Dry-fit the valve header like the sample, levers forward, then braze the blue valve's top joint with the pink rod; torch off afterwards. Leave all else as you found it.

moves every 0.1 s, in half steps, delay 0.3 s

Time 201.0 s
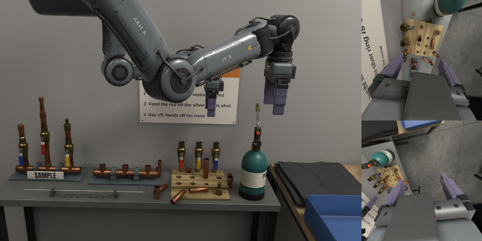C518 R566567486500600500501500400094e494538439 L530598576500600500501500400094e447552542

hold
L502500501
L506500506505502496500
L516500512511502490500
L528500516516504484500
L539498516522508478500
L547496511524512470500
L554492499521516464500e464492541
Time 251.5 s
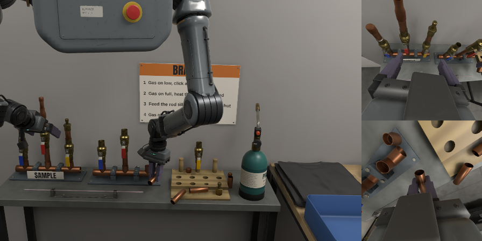C518 R476662560494600507590508458021e524566487 L376617557514562577598500482094e363558428

R456456504532486498500e533500554
R455454506532486498500
R455454506534486497500
R455454506534486497500
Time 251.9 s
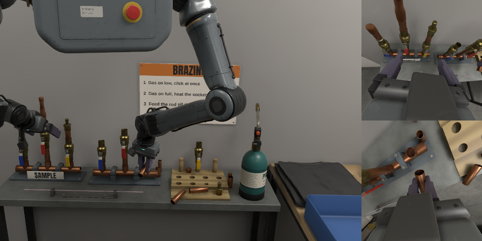C518 R466652561494595531595515472021e536565498 L376617557514562577598500482094e363558428

R456454504533486496500
R453454505533486496500
R453454505534488497500
R454454508534488497500
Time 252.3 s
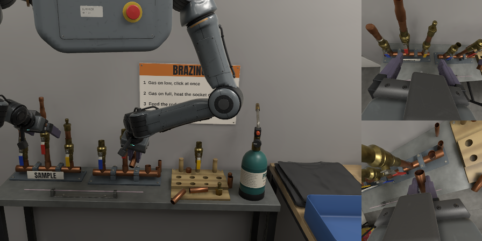C518 R456641562491584553597519487021e533567503 L376617557514562577598500482094e363558428

R454458510532486498500
R455462518532486498500
R455464522534486497500
R453470525534486497500e474508505
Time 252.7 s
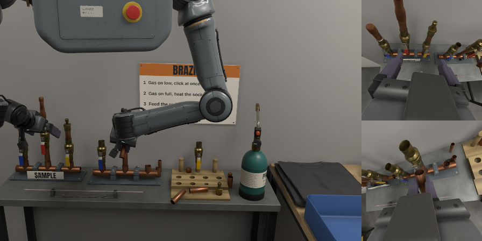C518 R445631563486569572598517502021e525570502 L376617557514562577598500482094e363558428

R455474529533486499500e474506501
R456478535532486498500e475506511
R457480537532486498500
R456484544533486496500
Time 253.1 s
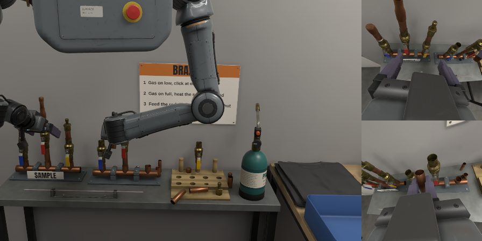C518 R435624569479549585598512517021e519571503 L376617557514562577598500482094e363558428

R457488542532486498500
R466490534524488498500
R479494525517492498500
R490498513
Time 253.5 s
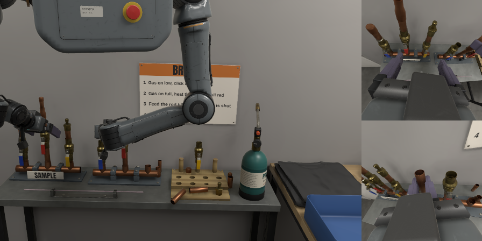C518 R425620578471527592596504529021e512573509 L376617557514562577598500482094e363558428

hold
R500500500500500500500
hold
R500502500
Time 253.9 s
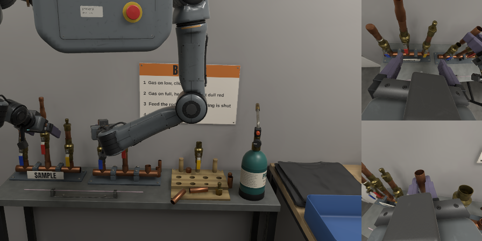C518 R421619582466517592594500534021e510573512 L376617557514562577598500482094e363558428

R502514501497500501500
R502526501496500500500
R502528501496500500500
R500522500
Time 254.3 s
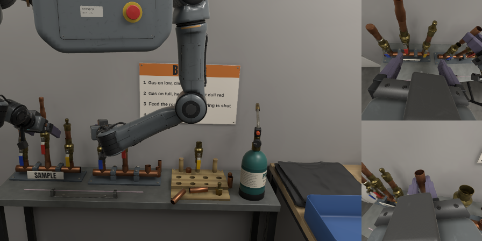C518 R421620582466518592594501534021e509573512 L376617557514562577598500482094e363558428

R498512499
R500504500
hold
hold
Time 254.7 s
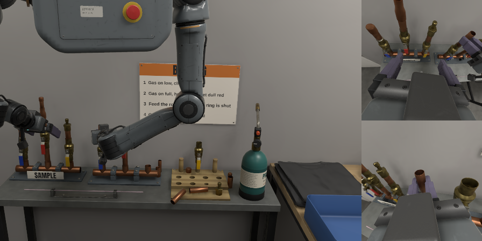C518 R421625582466520592594501534021e508573511 L376617557514562577598500482094e363558428

R500508500
R500516500
R500520500
R503520499498500499500
R505520499497500498500
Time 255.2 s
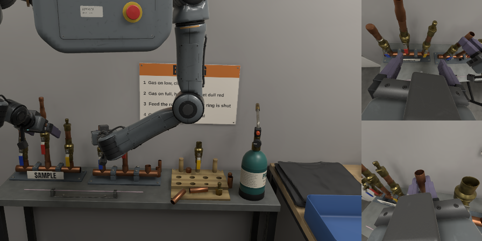C518 R421626582466520592594501534021e507573511 L376617557514562577598500482094e363558428

R509530496493500496500
R510538494
R513544494491500495500
R514546492
